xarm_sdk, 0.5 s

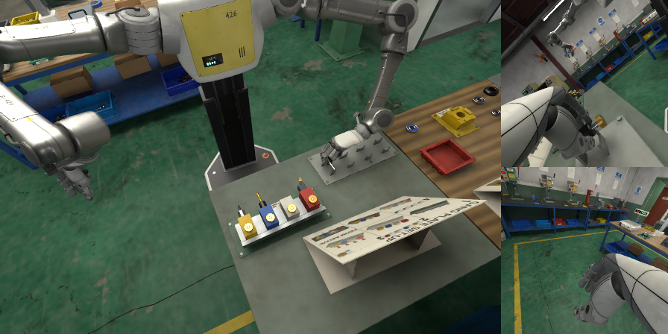R 455 -510 329, 31 -22 -92, -72 -70 -7, 33, tips 15 26 134, 26 75 135, 7 75 135, -11 43 71. L 455 276 56, 9 -42 -90, -6 90 -42, 20, tips 15 -29 134, 26 -65 135, 6 -65 135, -11 -46 60. Base. Camera 904 -131 880, -54 11 -84, 33 94 -9
right.set_servo_cartesian([454.6, -510.4, 329.3, -175.8, -22.0, -47.4])
right.set_gripper_position(269)
right.move_thumb(14.5, 26.0, 134.0)
right.move_index(25.6, 75.0, 135.4)
right.move_middle(6.6, 75.0, 135.5)
right.move_ring(-10.8, 43.3, 71.0)
left.set_servo_cartesian([454.9, 276.5, 56.1, -154.9, 3.5, -174.8])
left.set_gripper_position(163)
left.move_thumb(15.0, -28.6, 133.8)
left.move_index(25.7, -64.6, 134.9)
left.move_middle(5.8, -64.7, 135.2)
left.move_ring(-10.7, -45.6, 60.5)
base.move(0.0, 0.0, 0.0)

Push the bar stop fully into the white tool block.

right.set_servo_cartesian([454.5, -511.1, 329.0, -175.7, -21.9, -47.4])
right.set_gripper_position(271)
right.move_thumb(14.5, 25.9, 134.3)
right.move_middle(6.5, 74.8, 135.5)
right.move_ring(-10.5, 43.2, 71.0)
left.set_servo_cartesian([467.6, 187.8, 108.9, -157.1, 3.6, -175.2])
left.set_gripper_position(44)
left.move_thumb(17.0, -55.0, 125.3)
left.move_index(23.3, -52.9, 131.2)
left.move_middle(6.2, -51.9, 129.4)
left.move_ring(-10.6, -46.3, 60.2)
base.move(-0.1, 0.0, 0.0)
